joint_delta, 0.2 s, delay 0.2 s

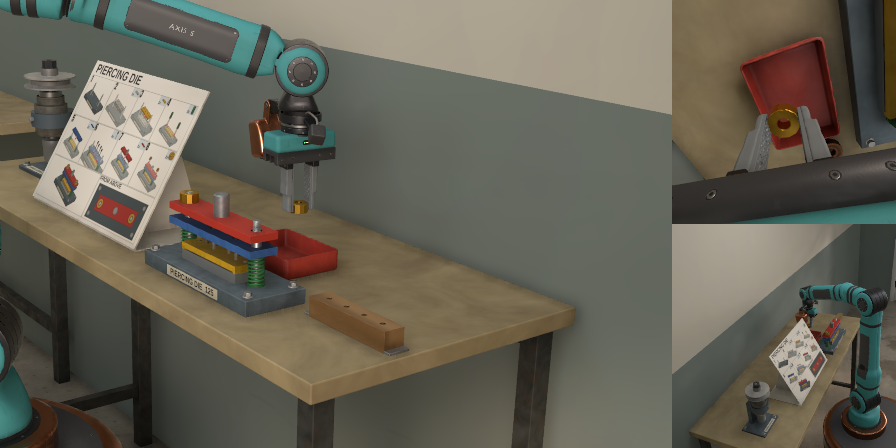R joints 42 -5 112 1 72 -119, 460 -359 108, 1 1 -100, -97 23 0, 29. Base. Camera -796 -1626 590, 70 66 -28, 69 -72 3

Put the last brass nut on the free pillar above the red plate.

R616465497498541268471 B500500500
